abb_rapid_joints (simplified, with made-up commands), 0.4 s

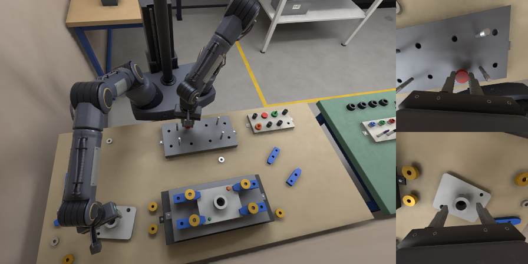R joints 6 51 -21 50 -3 74 -25, 611 -390 64, 0 0 -100, 14 -99 0, 68. L joints -32 30 12 118 -27 50 40, 314 3 64, 0 0 -100, -40 -92 0, 31. Torso joints 512. Base. Camera 769 -155 833, -45 21 -87, 34 94 6
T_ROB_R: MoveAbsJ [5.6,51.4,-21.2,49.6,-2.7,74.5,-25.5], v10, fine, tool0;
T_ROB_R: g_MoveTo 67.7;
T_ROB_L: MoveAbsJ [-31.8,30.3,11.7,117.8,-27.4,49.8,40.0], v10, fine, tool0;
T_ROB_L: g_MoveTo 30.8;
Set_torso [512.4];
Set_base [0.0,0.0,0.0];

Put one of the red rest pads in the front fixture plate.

T_ROB_L: MoveAbsJ [-31.6,30.6,11.3,118.6,-27.9,48.6,40.2], v20, fine, tool0;
T_ROB_L: g_MoveTo 0.4;
Set_base [0.1,-0.1,0.0];
